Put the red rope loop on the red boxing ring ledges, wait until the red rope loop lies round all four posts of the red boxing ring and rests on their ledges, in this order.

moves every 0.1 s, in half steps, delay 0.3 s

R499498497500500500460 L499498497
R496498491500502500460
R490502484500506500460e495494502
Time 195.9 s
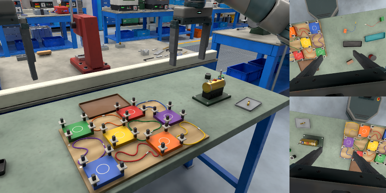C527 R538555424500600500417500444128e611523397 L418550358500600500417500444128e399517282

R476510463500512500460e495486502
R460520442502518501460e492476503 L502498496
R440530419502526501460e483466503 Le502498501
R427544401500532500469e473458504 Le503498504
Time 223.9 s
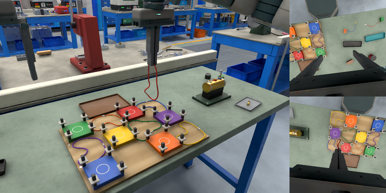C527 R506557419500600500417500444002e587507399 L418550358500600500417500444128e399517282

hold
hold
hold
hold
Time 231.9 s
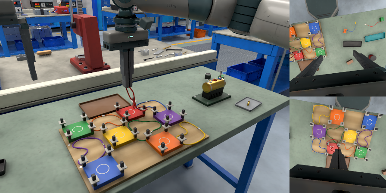C527 R486571404500600500417500444002e571513398 L418550358500600500417500444128e399517282

hold
hold
hold
hold
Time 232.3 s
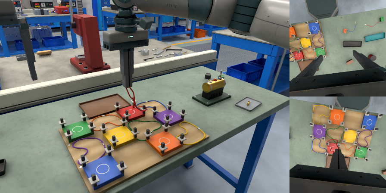C527 R486571404500600500417500444002e571513398 L418550358500600500417500444128e399517282

hold
hold
hold
hold
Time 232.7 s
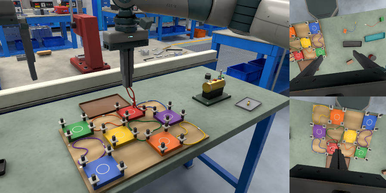C527 R486571404500600500417500444002e571513398 L418550358500600500417500444128e399517282

hold
hold
hold
hold
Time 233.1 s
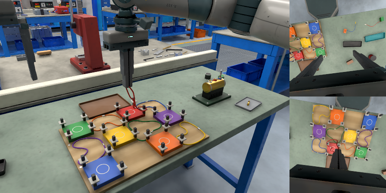C527 R486571404500600500417500444002e571513398 L418550358500600500417500444128e399517282

hold
hold
hold
hold
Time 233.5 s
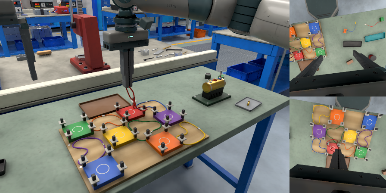C527 R486571404500600500417500444002e571513398 L418550358500600500417500444128e399517282

hold
hold
hold
hold
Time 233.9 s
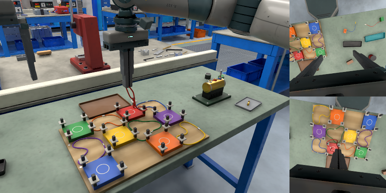C527 R486571404500600500417500444002e571513398 L418550358500600500417500444128e399517282

hold
hold
hold
hold
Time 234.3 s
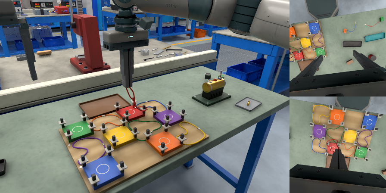C527 R486571404500600500417500444002e571513398 L418550358500600500417500444128e399517282

hold
hold
hold
hold
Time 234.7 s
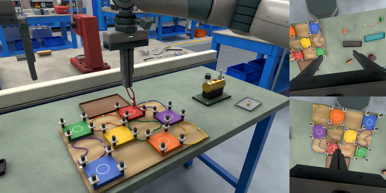C527 R486571404500600500417500444002e571513398 L418550358500600500417500444128e399517282

hold
hold
hold
hold
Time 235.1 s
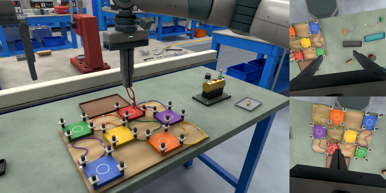C527 R486571404500600500417500444002e571513398 L418550358500600500417500444128e399517282

R485514486
R469530473
R454548463
R450556461502502501500
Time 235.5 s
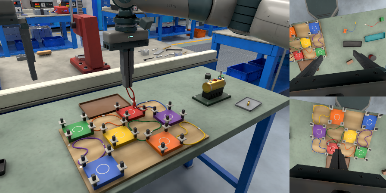C527 R486571404500600500417500444002e571513398 L418550358500600500417500444128e399517282

R449562463502518501500
R451562464501534503500
R452558467499552502500
R455556469499560502500
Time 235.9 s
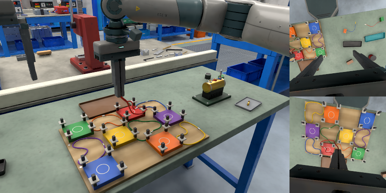C527 R478580398501600500416501446002e563518396 L418550358500600500417500444128e399517282

R466550478500564500500
R475546487500562500500
R482536500502560501500
R483526512501558503500
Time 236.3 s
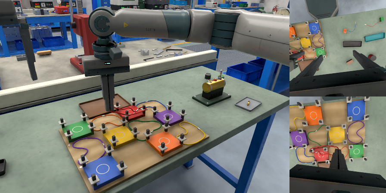C527 R470589393500600500403500474002e556523394 L418550358500600500417500444128e399517282

R485516526501564503500
R484510541499572502500
R489502553500586500500
R495498560500598500500
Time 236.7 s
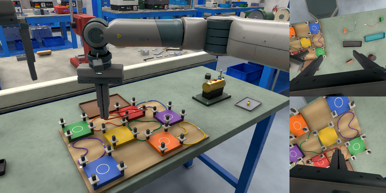C527 R467595395500600500400500508002e553527393 L418550358500600500417500444128e399517282

R507490562502614501500
R519482561502624501500
R529478557502628501500
R534476553502624501500
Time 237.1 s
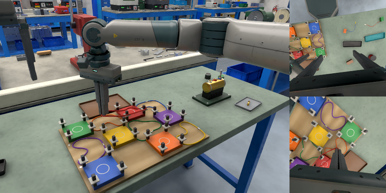C527 R466595404500600500418501557002e550527392 L418550358500600500417500444128e399517282

R532484547502606501500
R528490543500582500500
R521498539500554500500
R512502538500532500500
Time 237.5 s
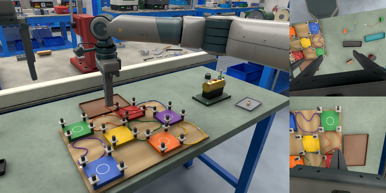C527 R470592413500600500474500597002e554526393 L418550358500600500417500444128e399517282

R503506535502520501500
R497508532502516501500
R498512526502516501500
R505516521500522500500
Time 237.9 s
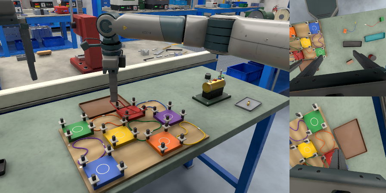C527 R473592420500600500499500600002e554526393 L418550358500600500417500444128e399517282

R513516518500540500500
R522512518500560500500
R529504519502584501500
R534498517500600500500
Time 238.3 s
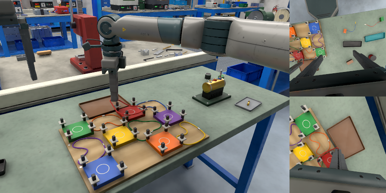C527 R473595424500600500512500599002e553527393 L418550358500600500417500444128e399517282

R538490513500602500500
R542482510500596500500
R543478508500576500500
R544476506500554500500
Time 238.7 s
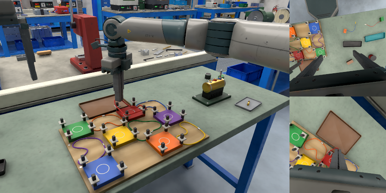C527 R478595427500600500559500581002e557528394 L418550358500600500417500444128e399517282

R547484505500530500500
R548490506
R549496505
R547500504498498499500
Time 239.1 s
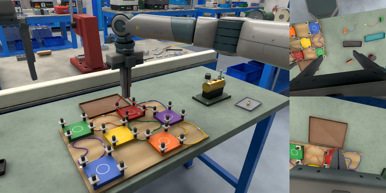C527 R484592428500600501583500555002e564527396 L418550358500600500417500444128e399517282

R541502503498494499500
R533504501
R521508497500500500500
R514512494500510500500
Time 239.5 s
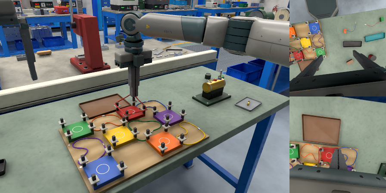C527 R492592429500600500584500555002e572527398 L418550358500600500417500444128e399517282

R511514487500532500500
R510512480500556500500 L501498498
R509508473500566500500
R505504467500560500500
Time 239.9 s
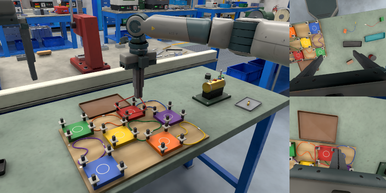C527 R495594429500600500586500551002e575528398 L418550358500600500417500444128e399517282

R499502466500532500500
R492502467500500500500
R488500474500468500500
R489500481500448500500
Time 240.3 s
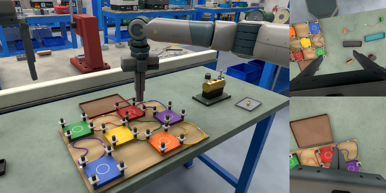C527 R496596425500600500598500521002e577530398 L418550358500600500417500444128e399517282

R495498488500456500500
hold
hold
hold
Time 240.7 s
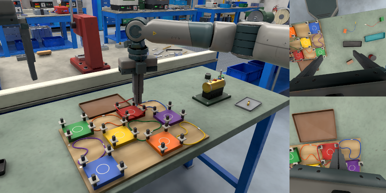C527 R494596421500600500591500540002e577530398 L418550358500600500417500444128e399517282

R501498498
hold
R501498498500500500522
hold
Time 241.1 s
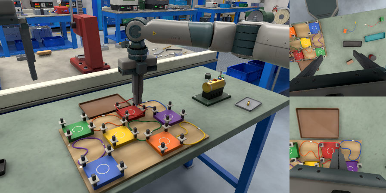C527 R494596421500600500590500544002e577530398 L418550358500600500417500444128e399517282

hold
hold
R501492498
R501484498
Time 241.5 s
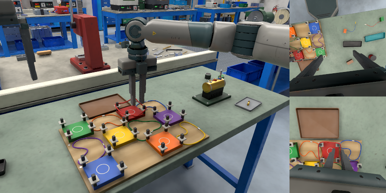C527 R494596421500600500590500544024e577530398 L418550358500600500417500444128e399517282

R501464498
R501440498
R501412498
R501388498
R500382496
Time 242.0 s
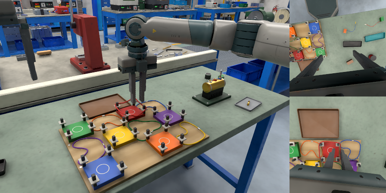C527 R494592421500600500590500544024e577528398 L418550358500600500417500444128e399517282

R502392496
R502420496
R501452498
hold
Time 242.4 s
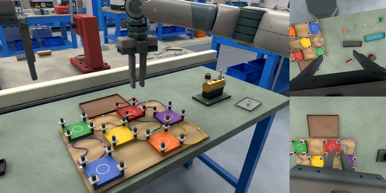C527 R494574421500600500590500544024e576519399 L418550358500600500417500444128e399517282

hold
hold
hold
hold
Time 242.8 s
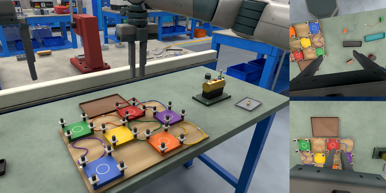C527 R494568421500600500590500544024e575516398 L418550358500600500417500444128e399517282

hold
hold
hold
hold
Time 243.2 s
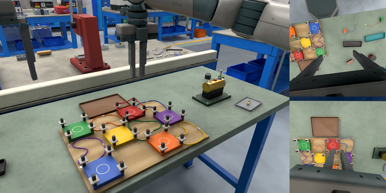C527 R494568421500600500590500544024e575516398 L418550358500600500417500444128e399517282

hold
hold
hold
hold
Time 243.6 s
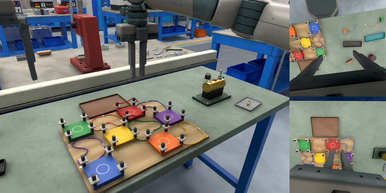C527 R494568421500600500590500544024e575516398 L418550358500600500417500444128e399517282

hold
hold
hold
hold
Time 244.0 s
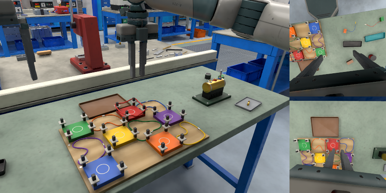C527 R494568421500600500590500544024e575516398 L418550358500600500417500444128e399517282

hold
hold
hold
hold
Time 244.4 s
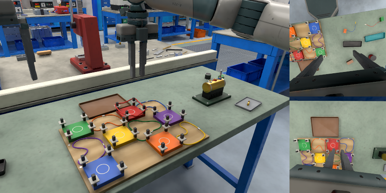C527 R494568421500600500590500544024e575516398 L418550358500600500417500444128e399517282

hold
hold
hold
hold
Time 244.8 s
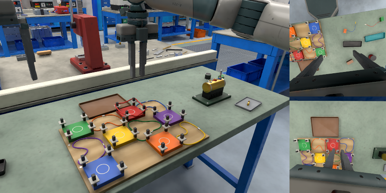C527 R494568421500600500590500544024e575516398 L418550358500600500417500444128e399517282

hold
hold
hold
hold
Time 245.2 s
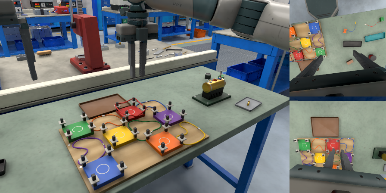C527 R494568421500600500590500544024e575516398 L418550358500600500417500444128e399517282

hold
hold
hold
hold
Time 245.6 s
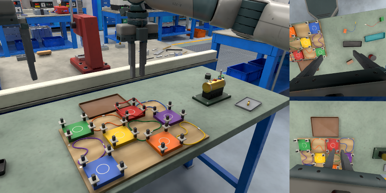C527 R494568421500600500590500544024e575516398 L418550358500600500417500444128e399517282

done
